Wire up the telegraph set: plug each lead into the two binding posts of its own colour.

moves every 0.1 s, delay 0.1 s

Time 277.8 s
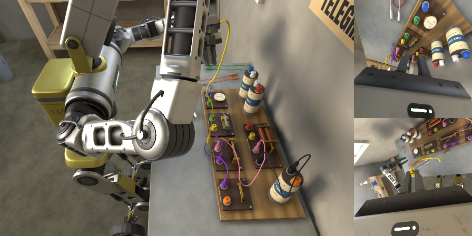C548 R522570384517583553494555417010e497580311 L537652460519587454592500539023e468637512

R482514512504493522500
R478518514503494520500
R475522516502494517500e508517500
R474527518501496512500
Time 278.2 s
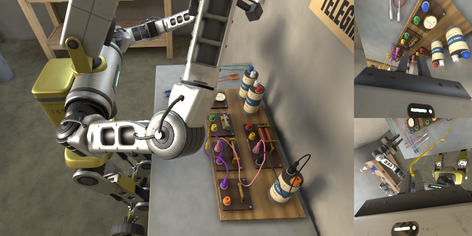C548 R514577390484580558485556419010e502586313 L537652460519587454592500539023e468637512

R474532518500498507500
R474539517498500501500
R475544517496501497500
R476549516496502495500
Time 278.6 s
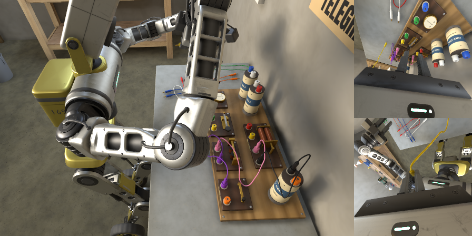C548 R502592398477580556483553417010e504594311 L537652460519587454592500539023e468637512

R478554516495503494500e502510496
R483556513494503493500e502507500
R490555511492504492500e504505505
R500555508489506488500e504498513
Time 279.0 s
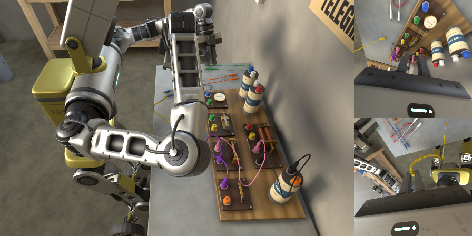C548 R494616404488586550484548414010e506598311 L537652460519587454592500538023e468637512

R508554505485507483500
R514555502487506484500
R519556500490505488500
R531552497490506489500
